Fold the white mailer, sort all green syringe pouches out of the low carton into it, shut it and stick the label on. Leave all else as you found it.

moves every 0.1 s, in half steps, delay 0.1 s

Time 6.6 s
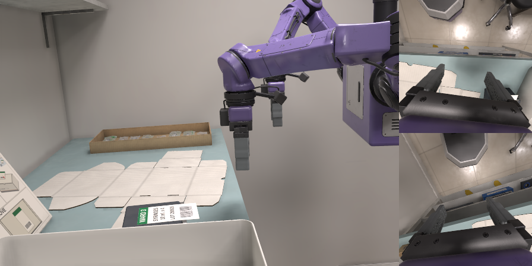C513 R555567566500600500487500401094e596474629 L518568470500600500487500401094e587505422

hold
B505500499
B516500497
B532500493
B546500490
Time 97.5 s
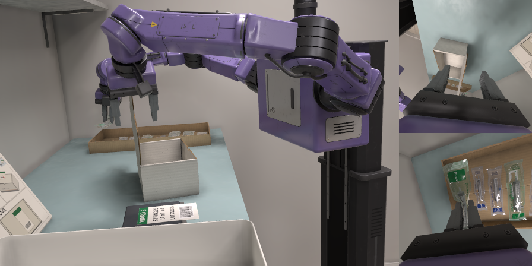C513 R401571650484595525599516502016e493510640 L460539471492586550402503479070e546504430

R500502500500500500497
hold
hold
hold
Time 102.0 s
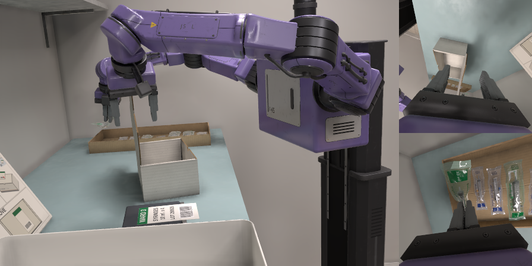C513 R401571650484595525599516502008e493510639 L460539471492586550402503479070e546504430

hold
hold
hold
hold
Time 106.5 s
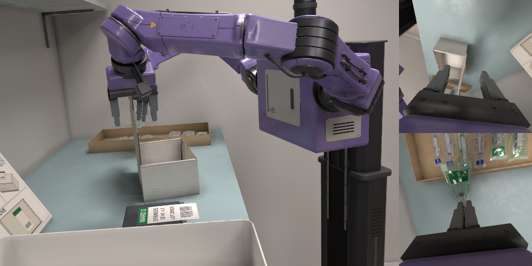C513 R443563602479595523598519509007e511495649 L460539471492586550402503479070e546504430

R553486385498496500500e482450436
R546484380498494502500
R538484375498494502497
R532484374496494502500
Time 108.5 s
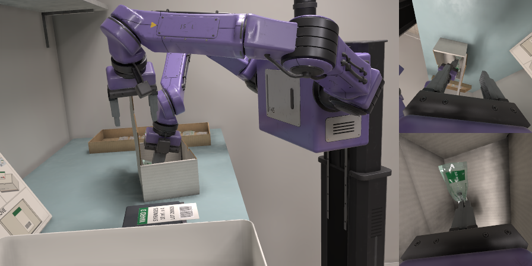C513 R460591525473595515595524520002e492491584 L460539471492586550402503479070e546504430

hold
R500502500
hold
hold
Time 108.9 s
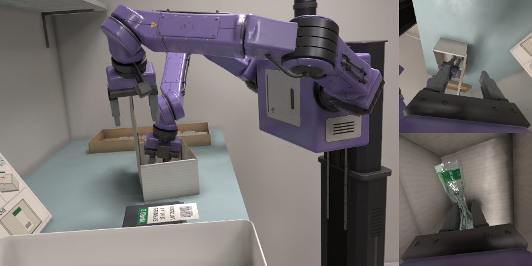C513 R460593525473595515595524520028e492493583 L460539471492586550402503479070e546504430

hold
hold
hold
hold
R502498502
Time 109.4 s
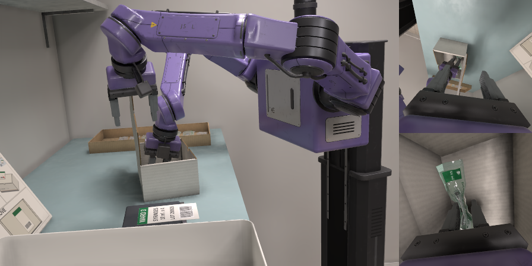C513 R460593525473595515595524520028e492493583 L460539471492586550402503479070e546504430

hold
hold
R500500500
hold
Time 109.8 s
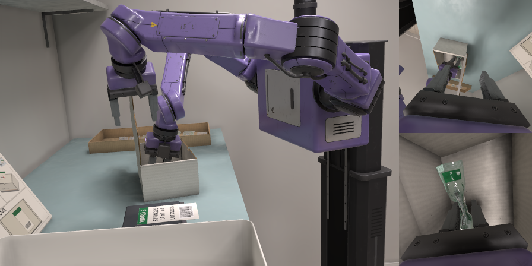C513 R460593525473595515595524520028e492492584 L460539471492586550402503479070e546504430

hold
hold
hold
R511462495
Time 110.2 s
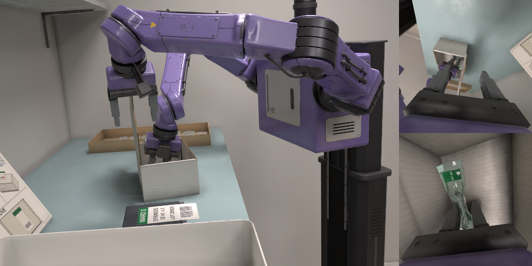C513 R460593525473595515595524520028e492492583 L460539471492586550402503479070e546504430

R521424488
R530394483e532450519
R534390483e534454519
R534390483e535456517
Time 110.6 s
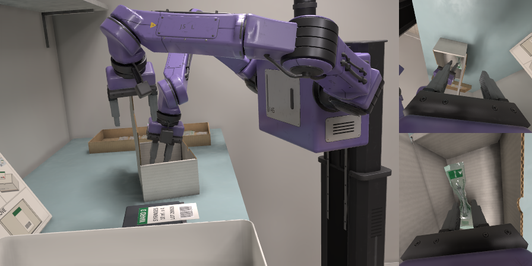C513 R464580523472595515595524520028e495487585 L460539471492586550402503479070e546504430

R530398485e535460513
R519430490
hold
R502494498
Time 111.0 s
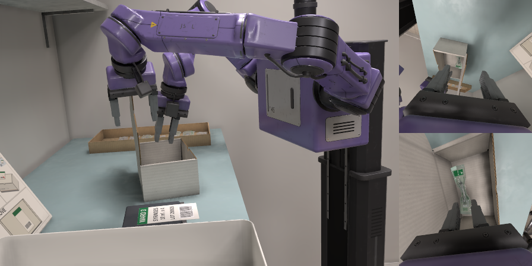C513 R469564520473595515595524520028e501480588 L460539471492586550402503479070e546504430

hold
R500500500
hold
hold
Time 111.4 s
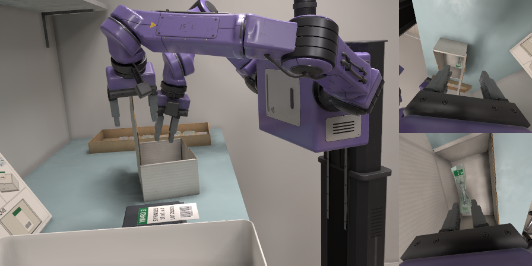C513 R469563520473595515595524520028e502480588 L460539471492586550402503479070e546504430

hold
hold
R498500500 L498500500
R496500498 L496500496 B498500499
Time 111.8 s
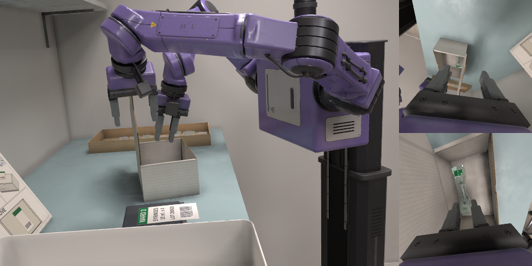C513 R469563520473595515595524520028e502480588 L460539471492586550402503479070e546504430

R490500495 L492500495 B495500498
R487500493 L489500493 B493500497
R483498490 L485498493 B491500496
R479500488500498500500 L479498488500498500500 B489500495
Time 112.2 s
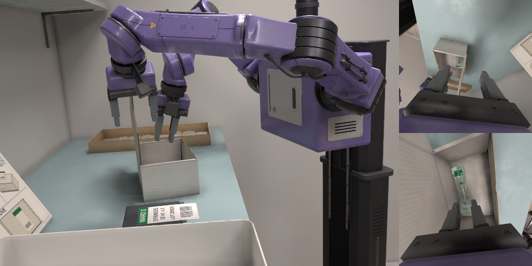C513 R469563520473595515595524520028e503480588 L460539471492586550402503479070e546504431

R473500486 L475500486 B487500494
R471500484 L475500482 B485500493
R469498481498498502500 L475500482500498500500 B484500492
R469500480498496502500 L474500478 B484500492
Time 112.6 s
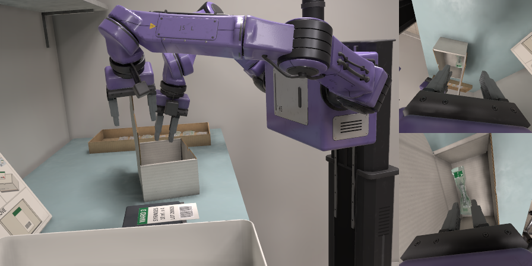C513 R469563521473595516595524519028e507482588 L459539472493586550402504480070e546505436

R467500478 L474498476500496502500 B484500493
R467500476500496500500 L472500474 B484500493
R469500474e485526477 L474500472500496500500 B484500493
R471498474500496500500 L477500475500496500500 B485500493
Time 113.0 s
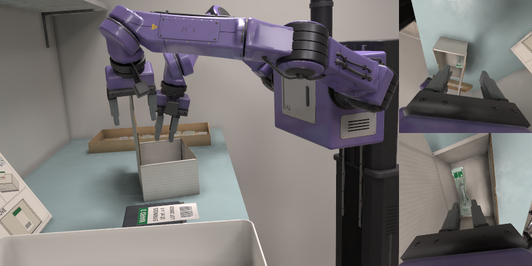C513 R468563522473595515595524519028e512485588 L459539472493586550402503480070e546506442

R473500479 L479500479500496500500 B486500494
R475500481500496500500 L481500481498496500500 B488500494
R479500481 L485500479 B490500495
R485502483500496502500 L489500484500498500500 B492500496
